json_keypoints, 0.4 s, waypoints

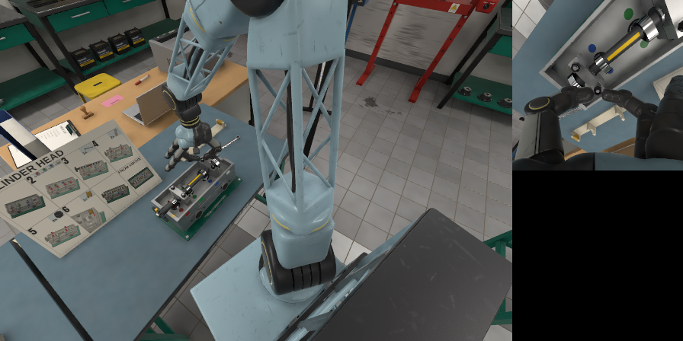R 548 -8 153, -1 0 -100, 43 90 0, 12, tips 0 -18 158, 30 123 159, 0 17 160, -30 124 157. Base. Camera -1 158 781, 48 -37 -79, -61 -79 0
{"arm": {"points": [548.9, -7.7, 272.7, 541.2, -22.2, 152.7, 554.9, 6.3, 152.6], "thumb": [0.0, -18.3, 157.8], "index": [30.3, 122.5, 159.0], "middle": [0.0, 16.5, 159.8], "ring": [-30.3, 124.5, 157.1]}, "base": [0.0, 0.0, 0.000]}

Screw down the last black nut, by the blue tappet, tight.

{"arm": {"points": [548.1, -8.4, 272.9, 551.8, -23.9, 152.9, 542.8, 6.8, 152.9], "thumb": [0.0, -17.9, 157.9], "index": [30.3, 125.0, 156.6], "middle": [0.0, 16.6, 159.7], "ring": [-30.3, 124.1, 157.5]}}
